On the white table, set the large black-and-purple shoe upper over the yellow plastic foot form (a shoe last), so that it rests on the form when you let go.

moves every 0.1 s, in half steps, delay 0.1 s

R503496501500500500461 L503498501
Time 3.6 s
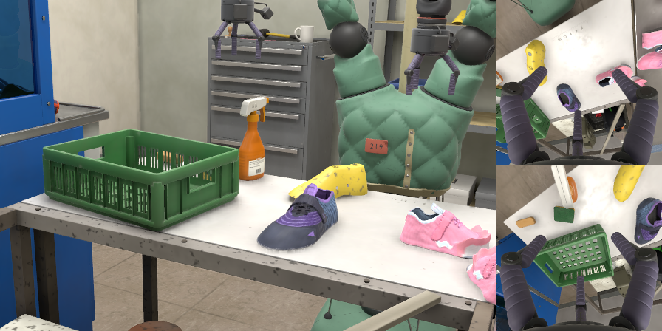C515 R495541646500600500593500462102e535454719 L605555602500600500593500462102e663454654

R510502487500504500500
R522510463500510500500
R539522435500516500500
R552530413500520500500
R561536397500524500500
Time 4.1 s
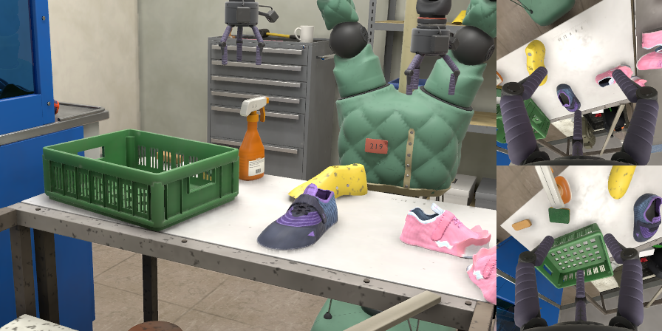C515 R499544639500600500590500457074e535455715 L605555602500600500593500462102e663454654

R564540389498526501500
R567544386498528501500
R567548386498528501500
R567552386498528501500
R565556387498528501500
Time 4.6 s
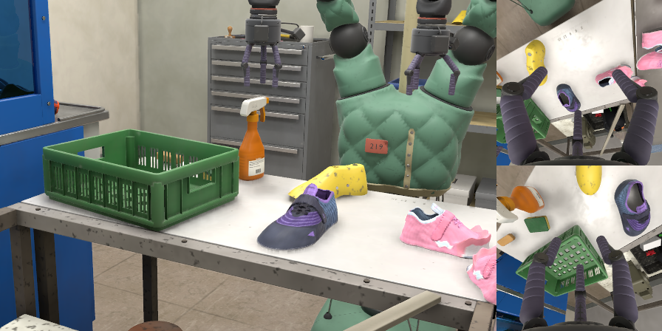C515 R512554615500600501580500440063e535462696 L605555602500600500593500462102e663454654

R564560389498528501500
R562562390498528501500
R561568393498528501500
R560572395498528501500
R558580400498528501500
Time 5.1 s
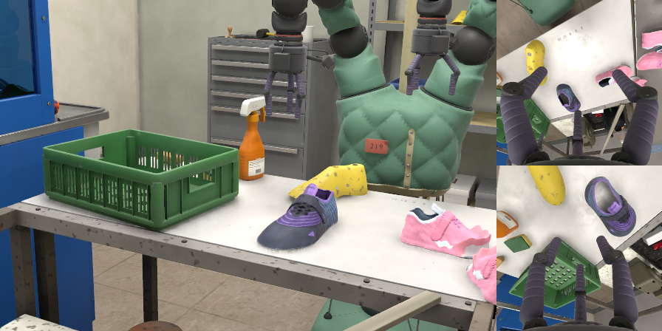C515 R527569589500600501564501423063e541479670 L605555602500600500593500462102e663454654

R554584406498526501500
R546586420497524499500
R539584434497522499500
R528576451497520499500
R519564465498516501500
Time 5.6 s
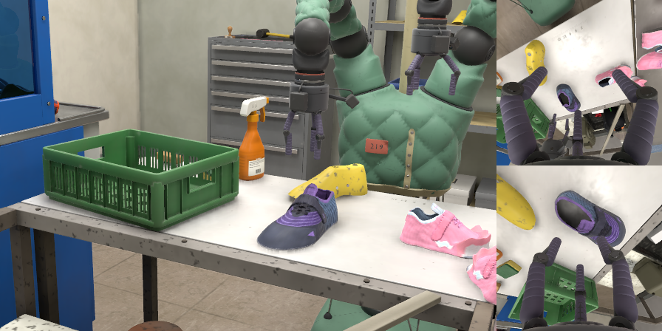C515 R537587572500600501550501413063e548499654 L605555602500600500593500462102e664454654

R511542479498512501500
R505522492
hold
hold
hold
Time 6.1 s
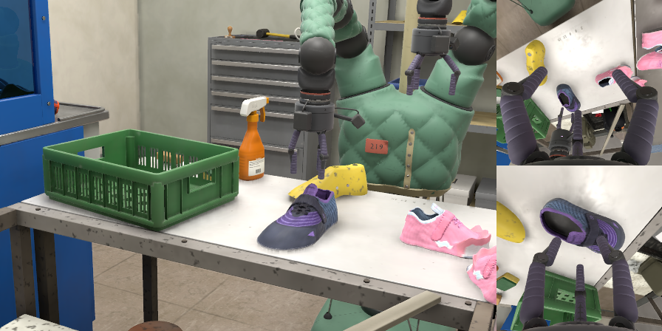C515 R538593569500600500545500411063e549505652 L605555602500600500593500462102e664454654

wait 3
R500494504
hold
R500494504
hold
hold
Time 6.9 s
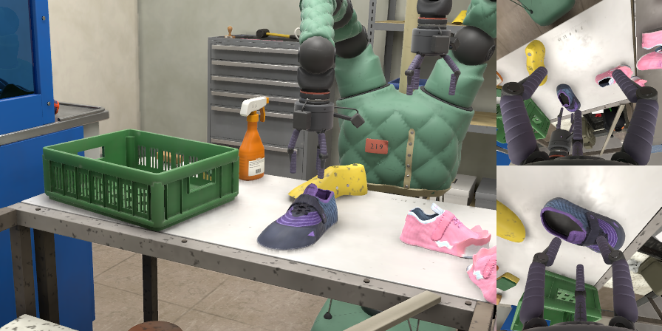C515 R538593569500600500545500411063e549504652 L605555602500600500593500462102e663454654

R503514501
R503530501
R503546501500498500500
R501548502498498501500
R501544502
R501534504
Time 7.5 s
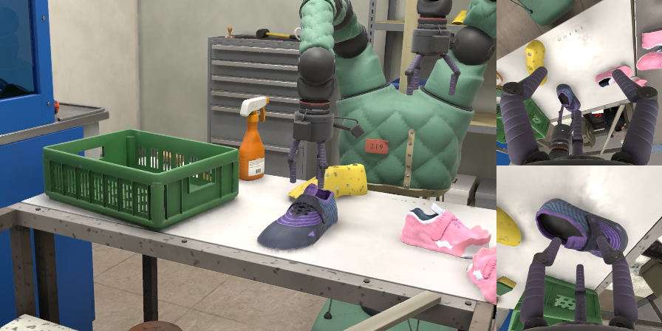C515 R538599569500600500546500411063e549508651 L605555602500600500593500462102e663454654

R501518502
hold
hold
R499498503500500500460
R499498503500500500460
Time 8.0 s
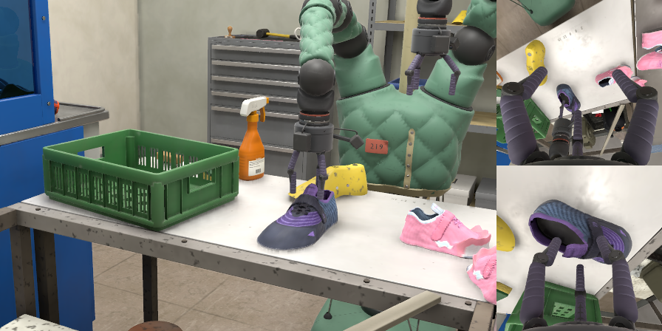C515 R538604569500600500546500411063e549510650 L605555602500600500593500462102e664454654

R499498503500500500460
R501496502
hold
R501496502500500500460
R501496502500500500462
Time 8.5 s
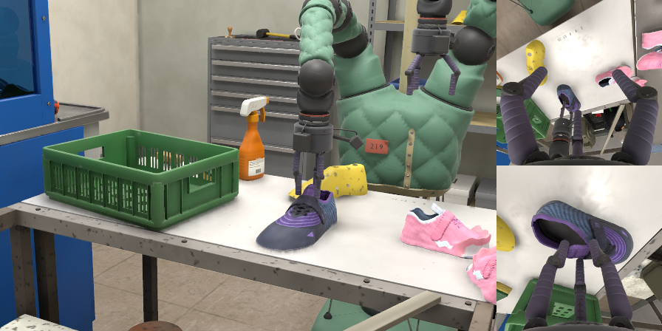C515 R538604569500600500546500411028e549511650 L605555602500600500593500462102e664454654

hold
hold
hold
hold
hold
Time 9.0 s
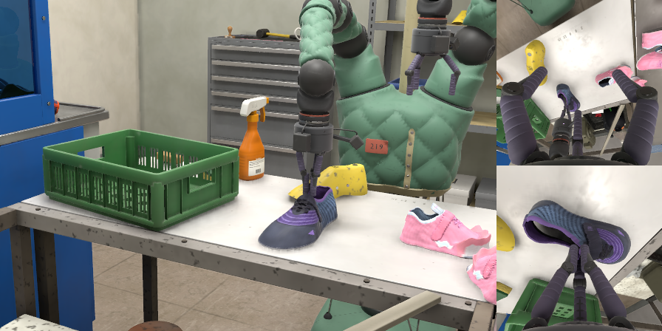C515 R538604569500600500546500411006e549511650 L605555602500600500593500462102e664454654

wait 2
R500472504
R500446506500502500500
R502416512500506500500
R508400521500512500500
R512390536500520500500
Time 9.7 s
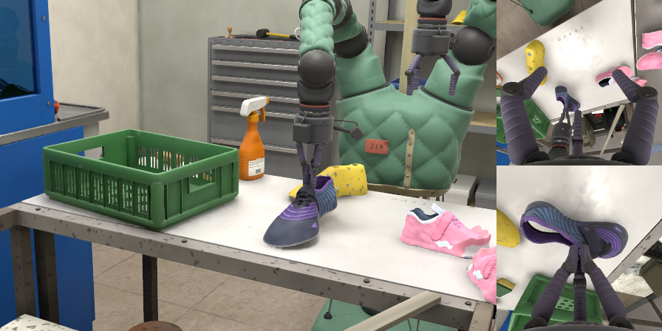C515 R538598569500600500545500411005e549506652 L605555602500600500593500462102e664454654

R519386555500526500500
R524398579502530499500
R531412597502530499500
R537436612502532499500
R541454622502532499500
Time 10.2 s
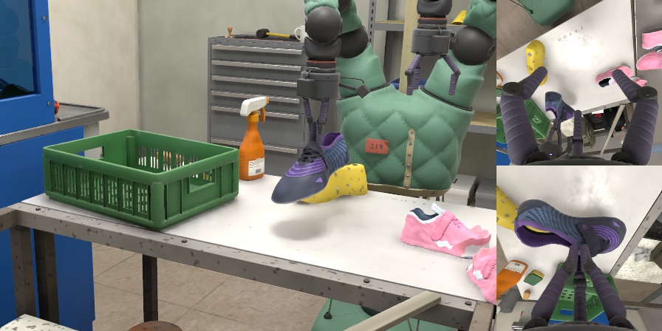C515 R543575583500600499526499404005e548479668 L605555602500600500593500462102e663454654

R544474629502532499500
R544486631502532499500
R544500629502530499500
R541510622500528500500
R536518608499522498500
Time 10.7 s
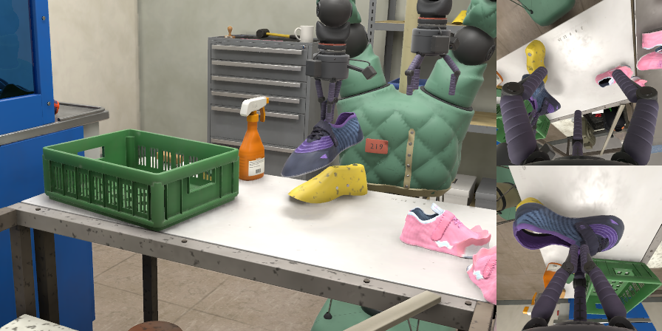C515 R552571610499600500504500400005e548464687 L605555602500600500593500462102e663454654

R532522593501518497500
R524524572502514499500
R517524554502510499500
R510516532
hold
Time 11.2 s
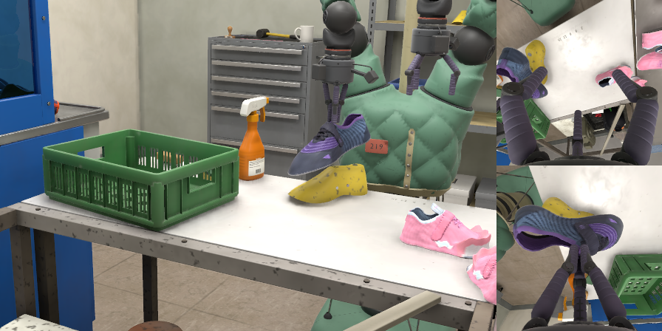C515 R557576626500600500493500400005e549461695 L605555602500600500593500462102e663454654

R503500507500502500500
hold
hold
hold
hold
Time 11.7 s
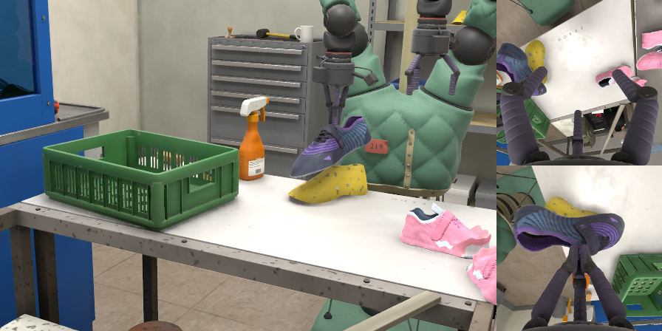C515 R558577628500600500492500400005e549461696 L605555602500600500593500462102e663454654

R500516500500512500500
R499538498500522500500
R502560499500532500500
R505570502498532501500
R508572505498524501500
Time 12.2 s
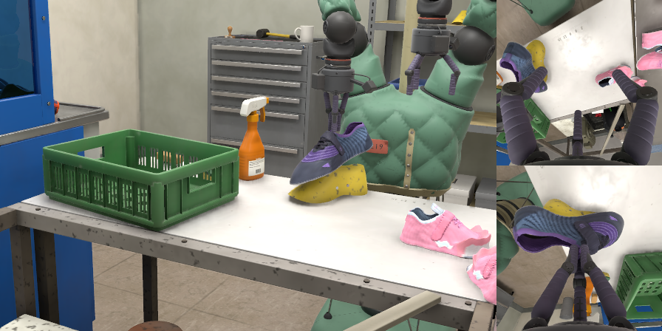C515 R557583627500600500482500402005e548464693 L605555602500600500593500462102e663454654

R511572506
R513564506
R514558508e497530465
R512546508e497524471
R512536508
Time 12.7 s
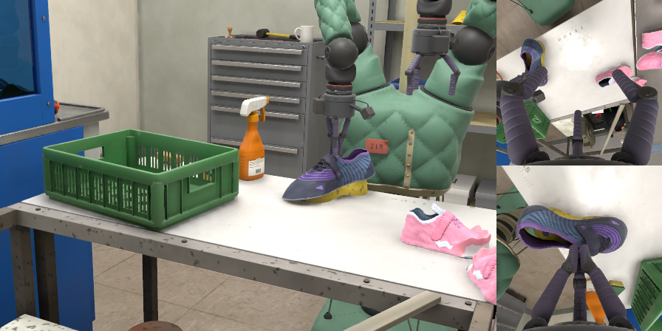C515 R560598628500600500472500404005e548471686 L605555602500600500593500462102e663454654

R508522505
hold
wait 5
R500498500
hold
hold
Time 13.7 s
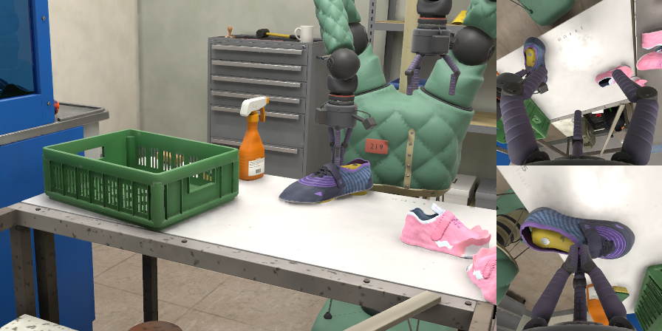C515 R561603629500600500472500404005e548474683 L605555602500600500593500462102e663454654

hold
R501498504500500500523
R502494506
R502470506
R503438507500500500540
R506406510500500500540
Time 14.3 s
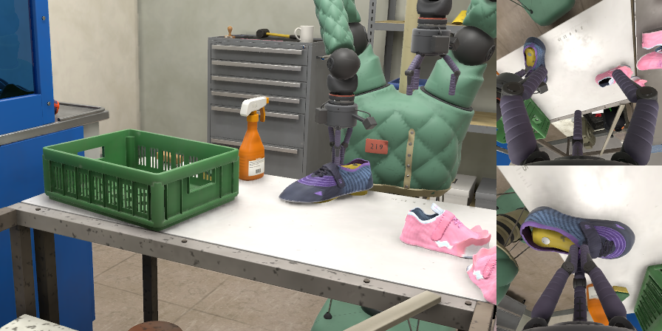C515 R561602629500600500472500404005e548473683 L605555602500600500593500462102e663454654

R511386517500500500540
R519380527502500499540
R525382536502500499540
R529398542502500499540
R527416543500500500540
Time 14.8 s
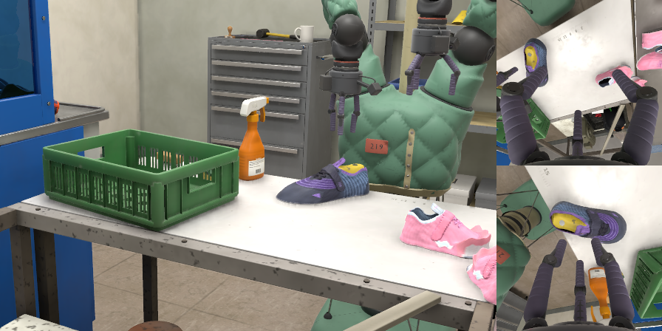C515 R564580633500600500472500404046e551461697 L605555602500600500593500462102e663454654

R521446533500500500540
R511472517502500499528
R505492507502500499500
R501498502
hold
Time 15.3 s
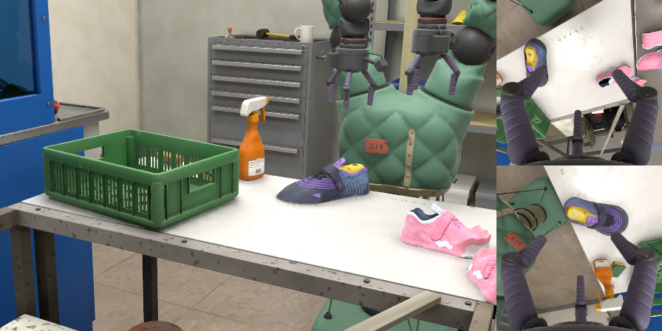C515 R568569638500600500472500404102e552455706 L605555602500600500593500462102e663454654

hold
hold
hold
hold
hold
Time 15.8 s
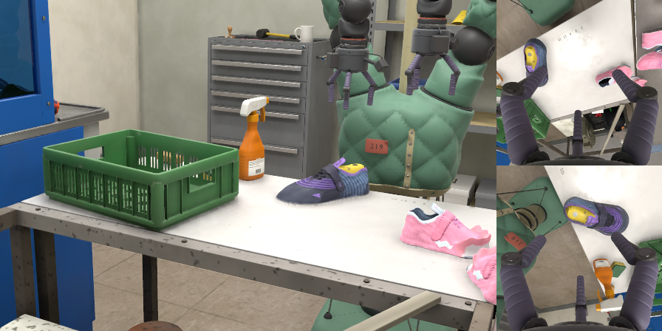C515 R567570638500600500472500404102e552455707 L605555602500600500593500462102e663454654

hold
hold
hold
hold
hold
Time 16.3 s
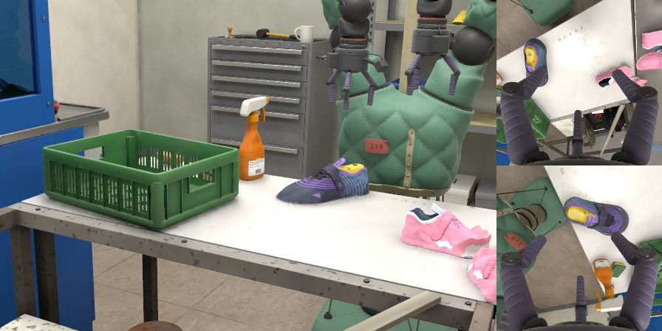C515 R567570638500600500472500404102e552455706 L605555602500600500593500462102e663454654

done
